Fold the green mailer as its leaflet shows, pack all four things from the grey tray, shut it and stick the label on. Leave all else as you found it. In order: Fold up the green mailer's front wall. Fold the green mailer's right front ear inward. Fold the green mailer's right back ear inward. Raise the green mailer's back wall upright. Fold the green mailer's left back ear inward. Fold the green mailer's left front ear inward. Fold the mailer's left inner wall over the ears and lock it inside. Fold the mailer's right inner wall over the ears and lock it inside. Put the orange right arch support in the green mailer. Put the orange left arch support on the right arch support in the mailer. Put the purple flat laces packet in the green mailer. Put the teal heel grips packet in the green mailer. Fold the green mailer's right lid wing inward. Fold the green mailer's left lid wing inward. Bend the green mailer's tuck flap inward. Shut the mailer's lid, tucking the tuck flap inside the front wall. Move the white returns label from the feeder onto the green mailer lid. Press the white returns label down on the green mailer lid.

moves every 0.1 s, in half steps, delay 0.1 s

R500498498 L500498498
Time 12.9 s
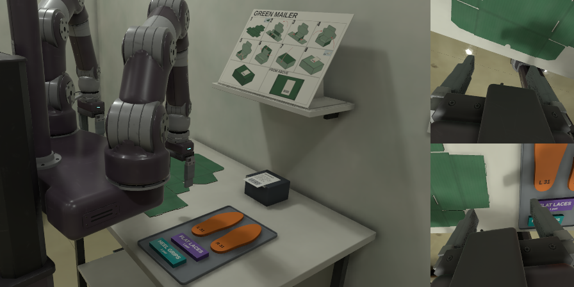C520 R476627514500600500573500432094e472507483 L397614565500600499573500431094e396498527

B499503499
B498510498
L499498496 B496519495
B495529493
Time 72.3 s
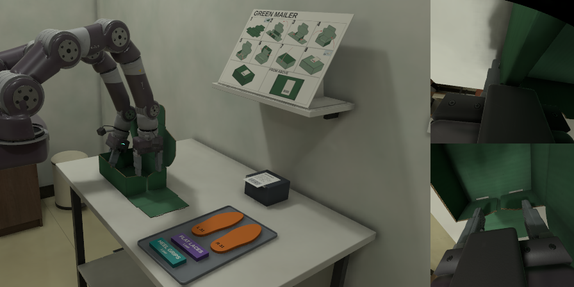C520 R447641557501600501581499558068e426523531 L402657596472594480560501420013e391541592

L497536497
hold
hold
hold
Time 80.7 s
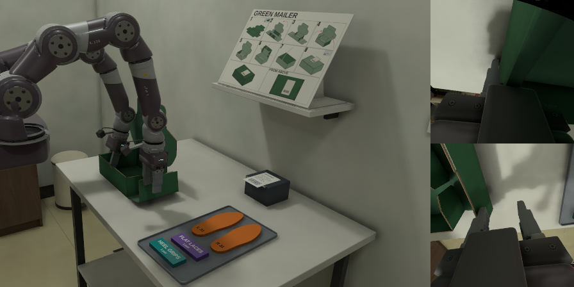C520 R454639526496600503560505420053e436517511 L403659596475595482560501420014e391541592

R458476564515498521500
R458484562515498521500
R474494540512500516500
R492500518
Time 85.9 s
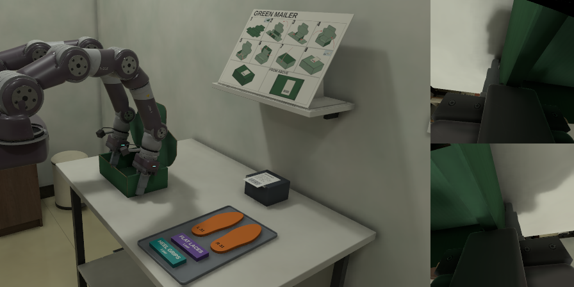C520 R439657549475595481561500421015e431543535 L402659596474595481560500420015e391541592

R497412495505500495500 L495416495505500493500
R494398489511500485500 L491402494509500486500
R499404484513500483500 L486406501511500483500
R521436463513500483500 L475430526509500484500
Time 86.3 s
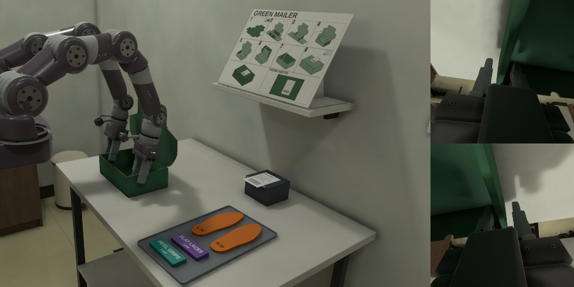C520 R439643548479597484561500421035e428527531 L402644596479596484561500421034e386525590

R544470439511500485525 L464454551504498483514
R560492426511500485500 L455472565500498482500
R565498423511500485540e537482445 L448478572500500482521e465484528
R568502426510498488522 L444480573500500482500e437480550
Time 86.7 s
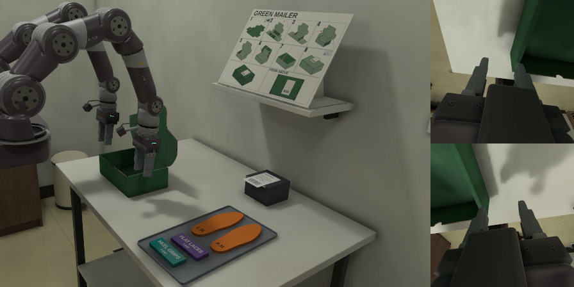C520 R447634538491599493561500421060e428515520 L396633605492599487561494421048e375512594

R575506431508496490500 L442480574500498482516
R578508436506496491500 L444482573500498482500
R583508439506496489500 L450484570501500484515
R583508439506496489500 L468490544502500489500
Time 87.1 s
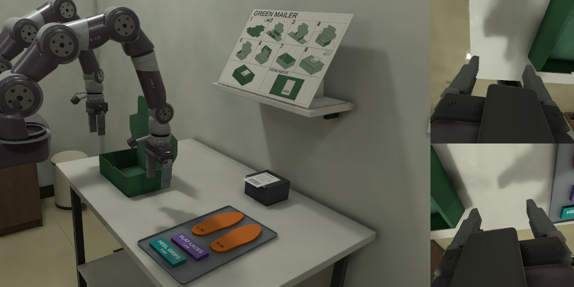C520 R462634523498600500562501422082e437514509 L384629620506599486560485422079e361508604

R583506439506496491500 L487496515
R585506437506496491500
R583506437506496491500
R581508440506496491500
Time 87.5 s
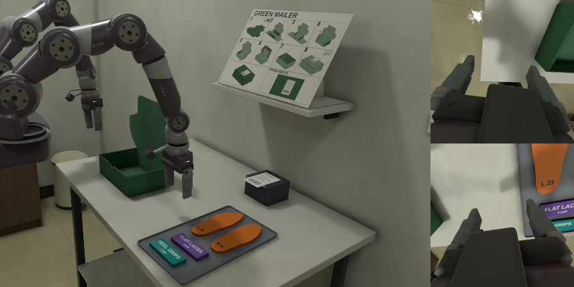C520 R480636511504600505565501424082e444518498 L380627627511598487559483422094e356508607

R581506440506496491500
R581506440508496488500
R576506443506496491500
R549502463505498493500
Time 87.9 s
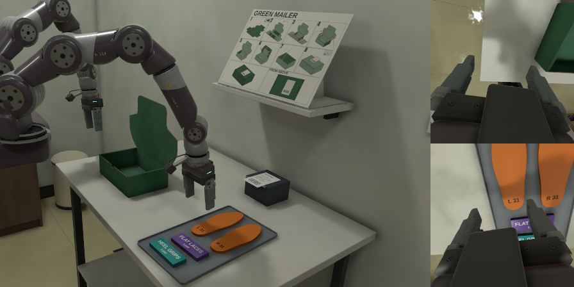C520 R497637499510599510567501426082e450524487 L381627626511599487560483422094e356508606

R517500486501500496500
hold
hold
hold
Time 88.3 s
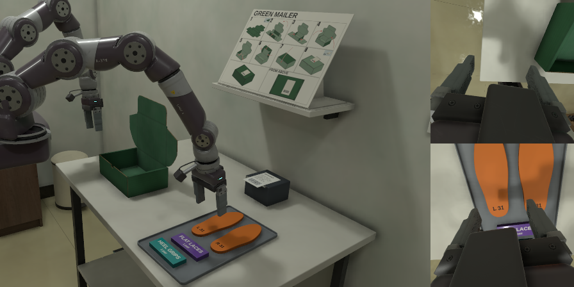C520 R503638494513599512568500426082e452527483 L381627626511599487560483422094e356508606

hold
L497498497
R498498498 L495498497
hold
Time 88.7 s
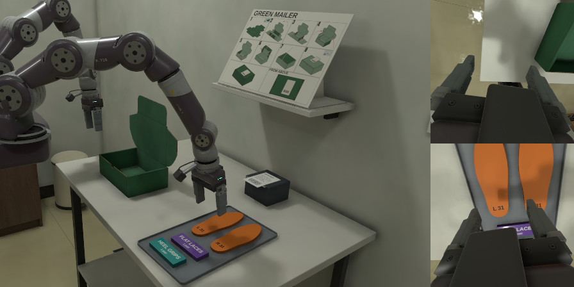C520 R503638494513598512568500426082e452527483 L381627626511599487560483422094e356508606

hold
R498498498
hold
B500496500
B498483500
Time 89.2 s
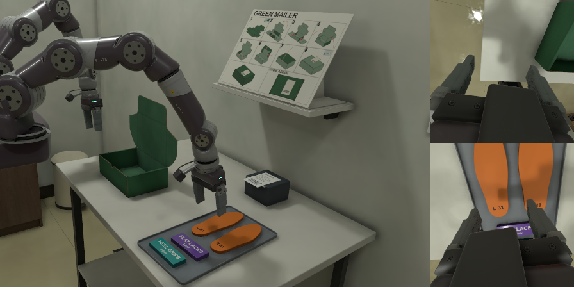C520 R503638494513598512568500426082e452527483 L380627626511599487560483422094e356508606

B496468499
B495459499
B495458499
B496467500
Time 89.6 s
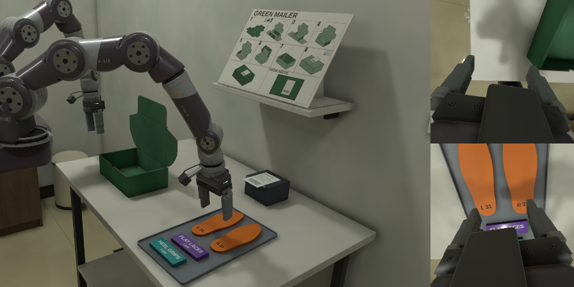C520 R509638484513598511567500426082e458527473 L386627617511598487559483421094e362507596

B498484500
hold
hold
hold
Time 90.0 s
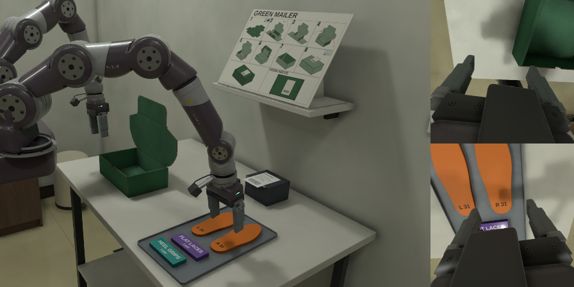C520 R514638475513598512567500426082e462527466 L391627608511599487559483421094e366508589

L501496494500500500500
hold
hold
hold
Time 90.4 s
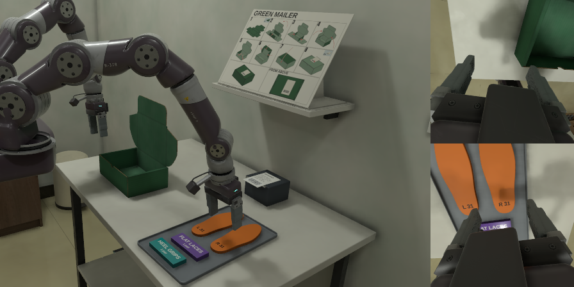C520 R513638476513598512567500426082e462527466 L390627609511599487559483421094e366508589

L496500501
hold
hold
R517520515
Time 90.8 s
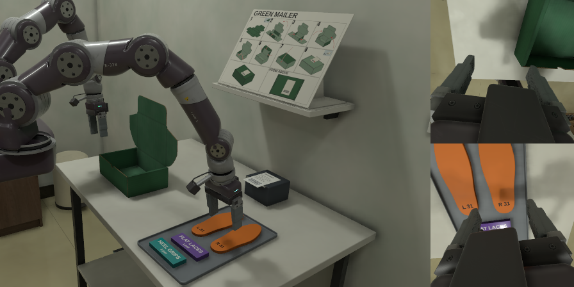C520 R513638476513598512567500426082e462527466 L390627609511598486559483421094e366508589

R538542533
R546554543
R546552541
R531544528
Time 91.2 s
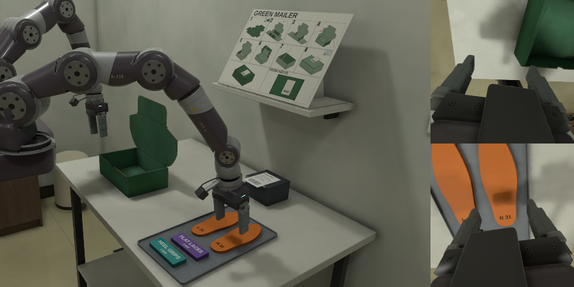C520 R520645482512599512567500426082e466537469 L390627609511598487559483421094e366508589

R513532514
R503526503
R500522500
R498522500
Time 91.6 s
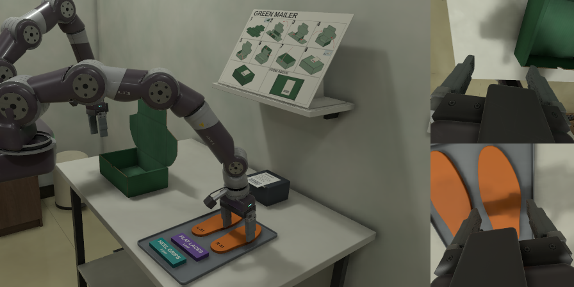C520 R524653486512599512568500426082e468548471 L390627609511598487559483421094e366508589

R500520500
R498514500
hold
hold
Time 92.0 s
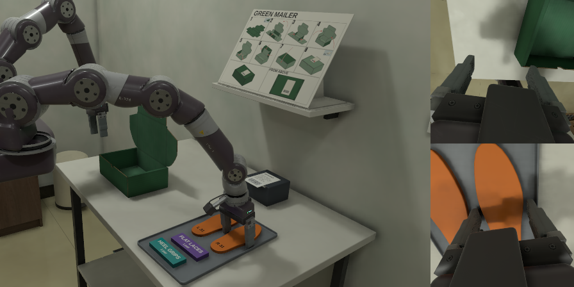C520 R524658486513598512567500426082e468552472 L390627609511598486559483421094e366508589

R498498498500500500497
hold
R498498500500500500497
hold
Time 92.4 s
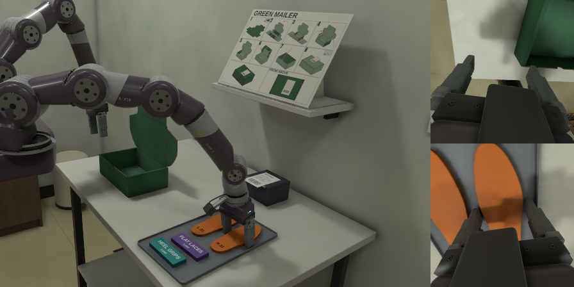C520 R524658486513598512567500426076e468552471 L390627609511598486559483421094e366508589

R498496498500500500497
hold
R498498498500500500497
hold
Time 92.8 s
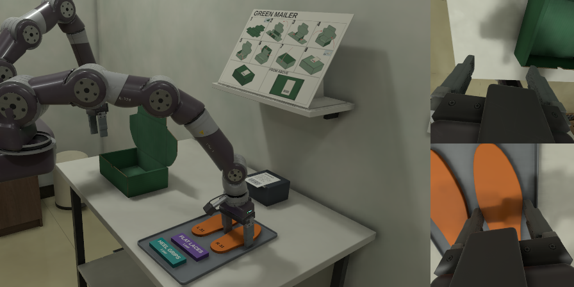C520 R524657486513599512567500426072e468552471 L390627609511598486559483421094e366508589

R498498500500500500497
hold
hold
R498498500500500500497
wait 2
R498476498
R498452498
R493422504500496498500
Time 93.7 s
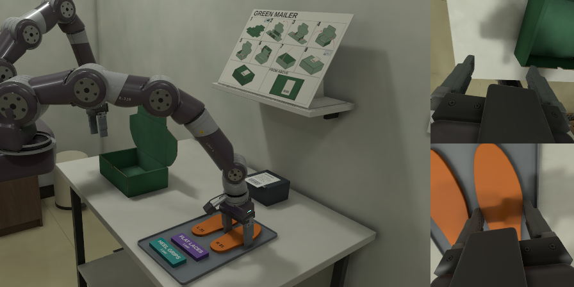C520 R524656486512599512567500426072e468551472 L390627609511598486559483421094e366508589

R480412512500490500500
R459432529500480500500
R442464545500468502500
R431484551500462502500
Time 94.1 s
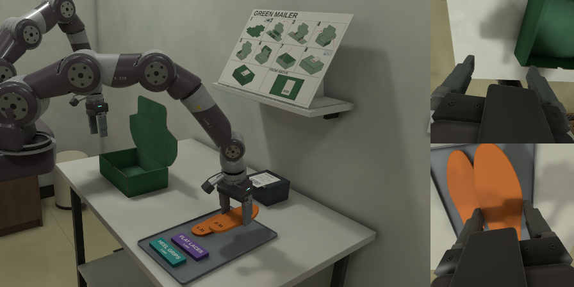C520 R520641489513598513573499431072e465535473 L390627609511598486559483421094e366508589

R429490552500460502500
R427492552500462500500
R429490552500462500500
R429490552500462502500
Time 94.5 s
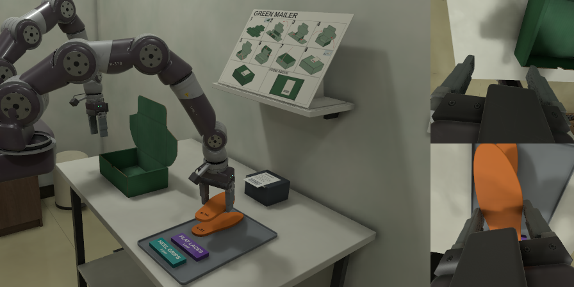C520 R506639500509598515589499454072e459527479 L390627609511598486559483421094e366508589

R427490552502460502500
R429490552502460502500
R429492550500462502500
R429492550500462502500
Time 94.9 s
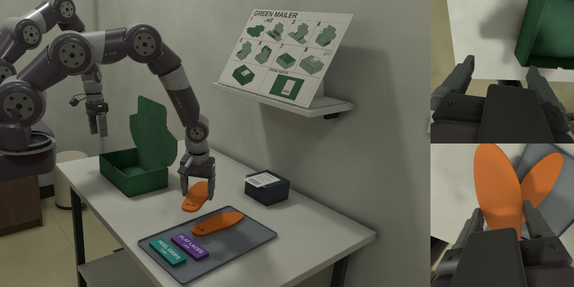C520 R492637511504598517598499481072e454522486 L390627609511598486559483421094e366508589

R429490552500462500500
R429490550500460500500
R429490550500460502500
R428490556502462502500
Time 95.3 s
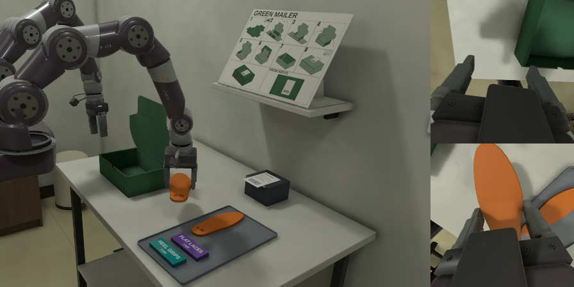C520 R477635522499599517600499509072e447518494 L390627609511598486559483421094e366508589

R425492563502464502500
R425494571500468502500
R429496581500474500500
R434498586502480500500
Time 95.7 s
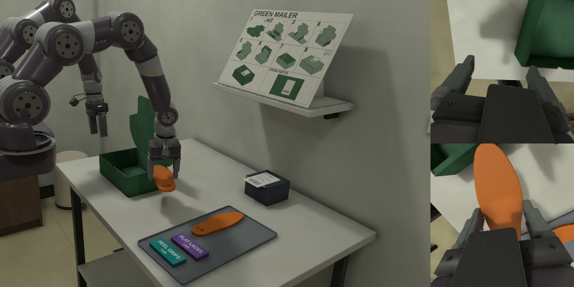C520 R461634535494599516594500534072e439517503 L390627609511598486559483421094e366508589

R437500589502482502500
R439500587500484502500
R439498589500484500500
R437500589502484500500
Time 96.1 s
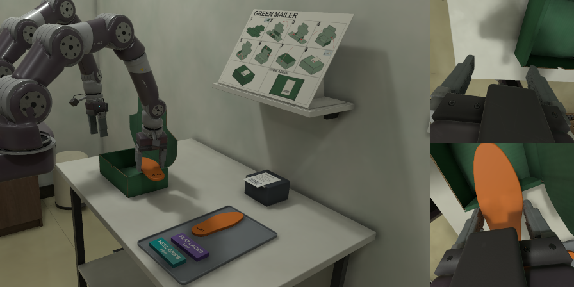C520 R448634553492599515588500547072e430519514 L390627609511598486559483421094e366508589

R437500589502484502500
R439500589502484502500
R444500582502486502500
R464498553502492500500
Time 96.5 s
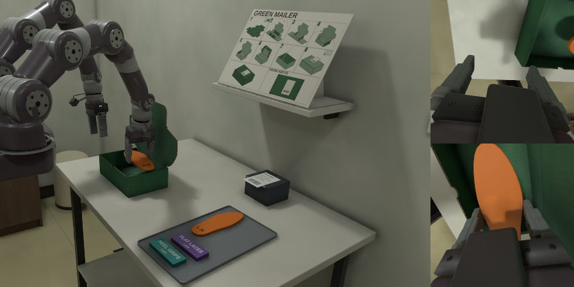C520 R435634573490599514582500557072e421524524 L390627609511598486559483421094e366508589

hold
hold
R502498498
hold
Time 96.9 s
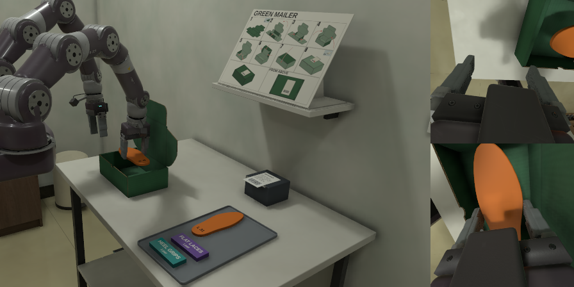C520 R430634579490599514580500560072e418527527 L390627609511598486559483421094e366508589

hold
R500532500
R500566500
R500584498500500502500
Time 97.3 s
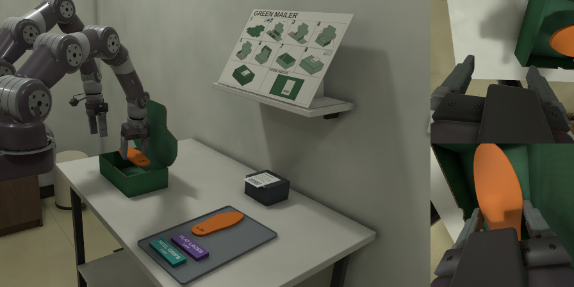C520 R430637580490599514580499560072e418529528 L390627609511598486559483422094e366508589

R500576498
R499560496
R499542496
R499528496
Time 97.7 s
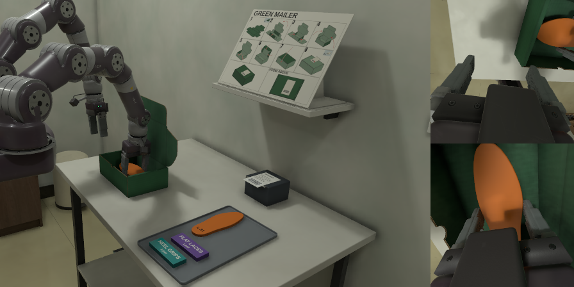C520 R430653580489598514580500560072e420542531 L390627609511598486559483421094e366508589

R499518496
hold
R502502498
hold
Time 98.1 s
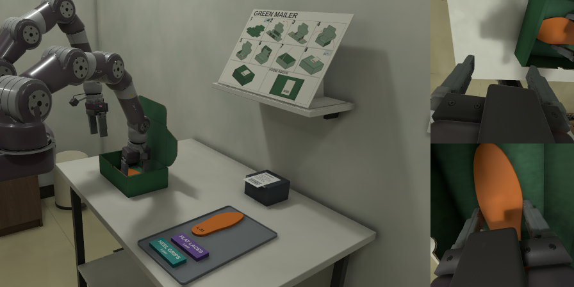C520 R430657580489598514580500560072e420546532 L390627609511598486559483422094e366508589

hold
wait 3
R499496496
hold
hold
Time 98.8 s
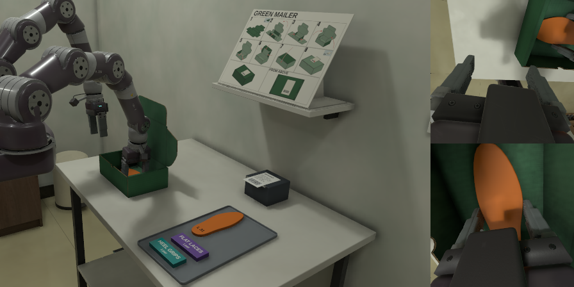C520 R430657580489598514580500560072e420546531 L390627609511598486559483422094e366508589

hold
R500498498500500500510
hold
hold
hold
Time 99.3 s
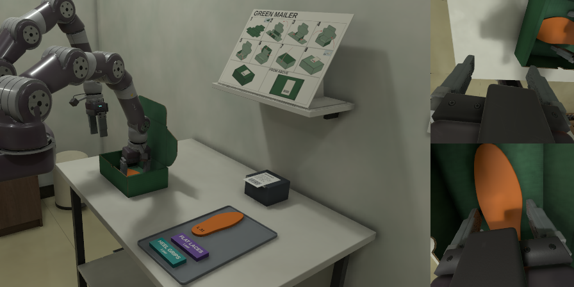C520 R430657580489598514580500560082e420546531 L390627609511598486559483422094e366508589

R500474498
R502432498
R501400496
R502392491500502500500
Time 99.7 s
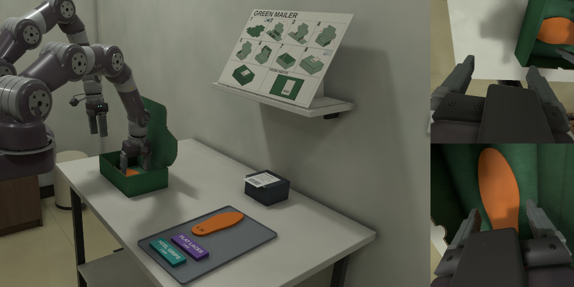C520 R430648580490598514580500560082e420541531 L390627609511598486559483422094e366508589

R517414472500510500500
R536452439498524500500
R550482418498534500500
R557494410498538500500e539464461 Le498502500
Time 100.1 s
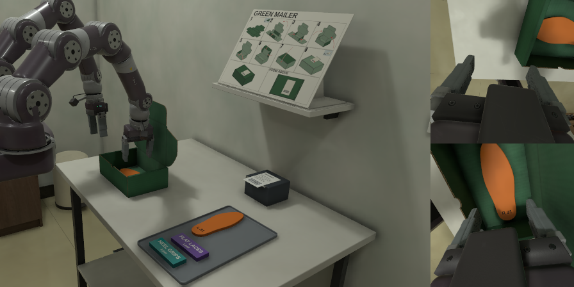C520 R435634572491598515586500551082e420525524 L390627609511598486559482422094e366508589

R556496408498538500500
R556496406500538500500
R555498411500538500500
R557498410498538500500
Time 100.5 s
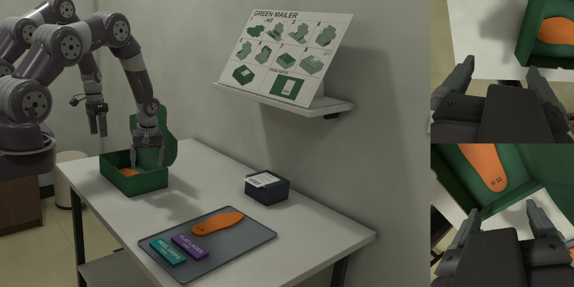C520 R447633553496598518597500525082e428518515 L390627609511598486559482422094e366508589

R559500414498538500500
R561502420500538500500
R560504426500538498500
R559504432498538498500
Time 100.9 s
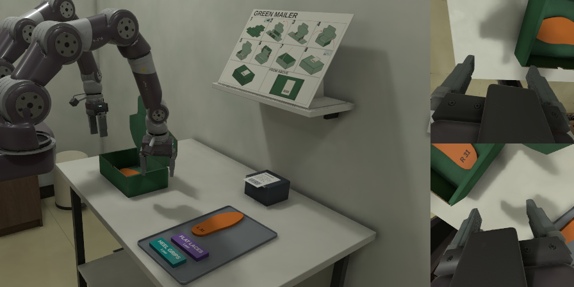C520 R460634536500598518600500498082e436515505 L390627609511598486559483422094e366508589

R562504436498540498500
R562506438500538500500
R560506438500538500500
R560506438498538500500
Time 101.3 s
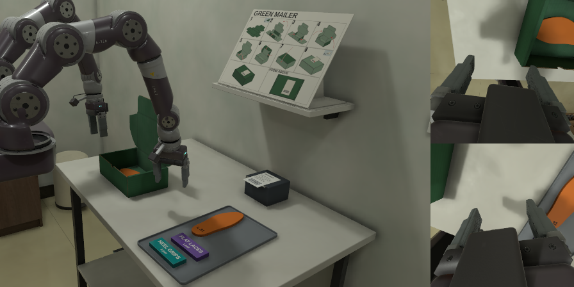C520 R473635523505598517596501471082e443516497 L390627609511598486559483422094e366508589

R563504440498538498500
R563506440500538498500
R561506440500538498500
R560506438498538498500
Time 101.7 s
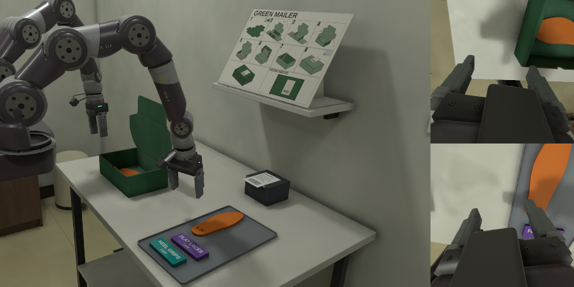C520 R486636511509598515584501446082e450518489 L390627609511598486559483421094e366508589

R562504438498538498500
R561504440500538500500
R547504453500530500500
R523502475
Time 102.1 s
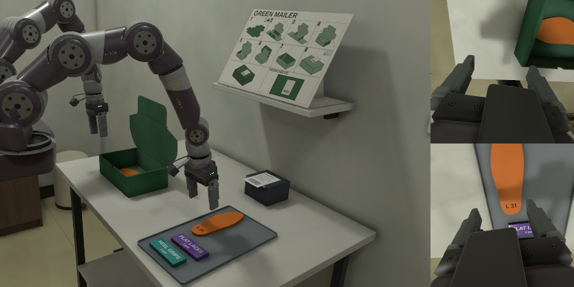C520 R499637499512599512566501425082e456521481 L390627609511598486559483421094e366508589

hold
R496496501500500498500
hold
R498498500
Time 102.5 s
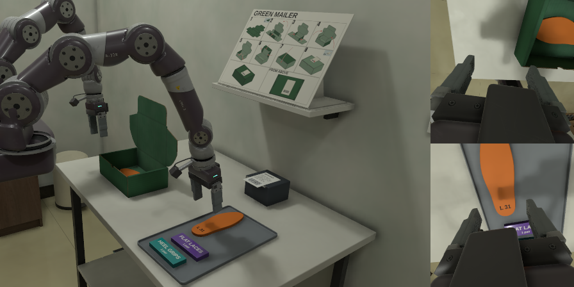C520 R501637497513598511564500423082e457522480 L390627609511598486559483421094e366508589

hold
hold
R498500500
hold
hold
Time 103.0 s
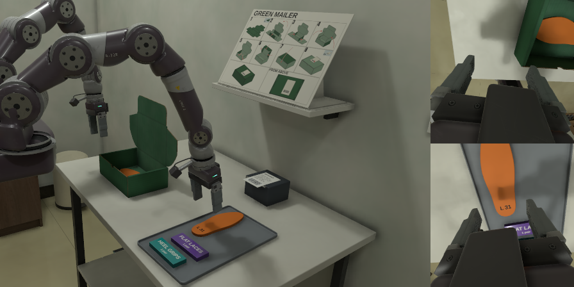C520 R501638497513598511564500423082e457522480 L390627609511598486559483421094e366508589

hold
R515520513
R533542528
R540554532
R539552530
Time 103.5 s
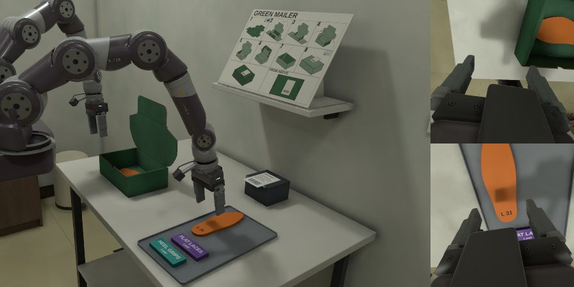C520 R504642500513599511564500423082e459528482 L390627609511598487559483421094e366508589

R527544521
R513534512
R503526503
R498524500
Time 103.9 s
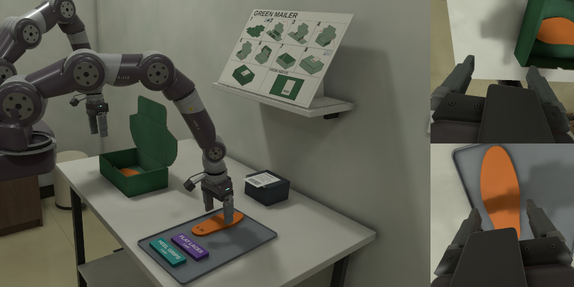C520 R510652505513599511564500423082e463540485 L390627609511598486559483421094e366508589

R498522498
R500520498
R500512498
hold
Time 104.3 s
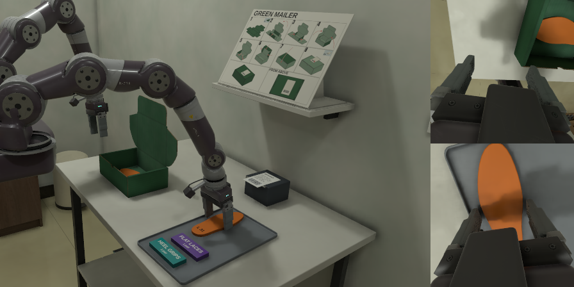C520 R510657505513598511564500423082e463544485 L390627609511598486559483421094e366508589

hold
R498498498500500500497
hold
R498498500500500500497
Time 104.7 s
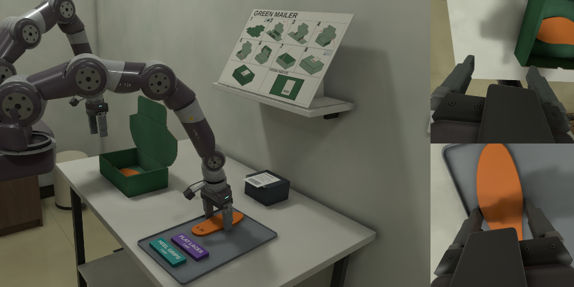C520 R510658505513598511564500423079e464545485 L390627609511598486559483421094e366508589

hold
R498498498500500500497
R500498498
R500498498500500500497
